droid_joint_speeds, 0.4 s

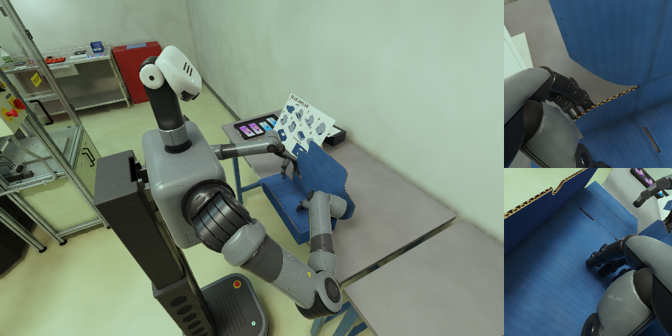R joints 30 41 -52 101 73 -56 -42, 484 -41 897, 1 3 -100, 4 100 3, 96, tips 17 -10 121, 29 106 123, 6 107 125, -18 107 121. L joints 10 36 -21 104 43 -67 34, 551 200 939, -21 -36 -91, -98 5 20, 64, tips 17 -6 124, 27 -87 125, 6 -87 124, -16 -88 121. Torso joints 792. Base. Camera 22 -527 1737, 30 70 -64, 90 -43 -5

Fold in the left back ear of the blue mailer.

[0.00, 0.00, 0.00, -0.01, 0.01, 0.00, -0.01, 0.11, 0.000, 0.000, 0.000, 0.000, 0.000, 0.000, 0.000, 0.000, 0.000, 0.000, 0.000, 0.000, -0.43, 0.00, -0.10, 0.53, -0.41, 0.06, 0.18, 0.33, 0.000, 0.000, 0.000, 0.000, 0.000, 0.000, 0.000, 0.000, 0.000, 0.000, 0.000, 0.000, 0.000, 0.000, 0.000, 0.000]
